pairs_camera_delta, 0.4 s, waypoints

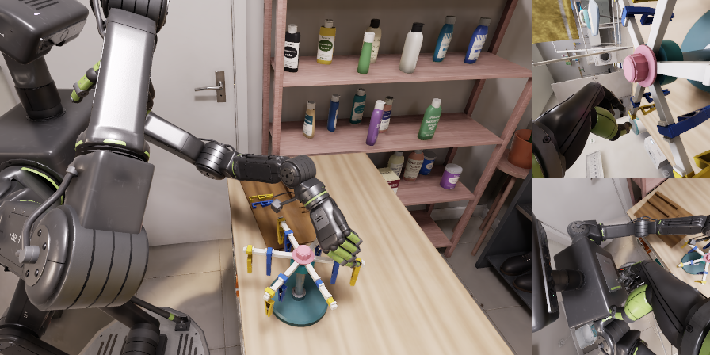R -280 -124 557, -84 45 32, 39 9 91, 49, tips 15 15 124, 21 79 125, 4 79 125, -12 80 122, -27 82 110. L 195 170 744, 77 56 31, 15 -63 77, 14, tips 15 -26 125, 15 -67 125, 7 -43 74, -10 -40 66, -22 -39 59. Base. Camera 759, 2 -81 -59

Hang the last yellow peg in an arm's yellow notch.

R: position x=+0 y=-1 z=+1 grip=+1 thumb thumb_x=+0 thumb_y=+0 thumb_z=+0 index index_x=+0 index_y=+0 index_z=+0 middle middle_x=+0 middle_y=+0 middle_z=+0 ring ring_x=+0 ring_y=+0 ring_z=+0 little little_x=+0 little_y=+0 little_z=+0 | L: position x=-33 y=-75 z=+63 rotation rx=-0.4 ry=-1.2 rz=+0.5 grip=+1 thumb thumb_x=+0 thumb_y=+0 thumb_z=+0 index index_x=+0 index_y=+0 index_z=+0 middle middle_x=+0 middle_y=+0 middle_z=+0 ring ring_x=+0 ring_y=-1 ring_z=-1 little little_x=+0 little_y=+0 little_z=+0 | base forward=+0 left=+0 turn_left=+0.0
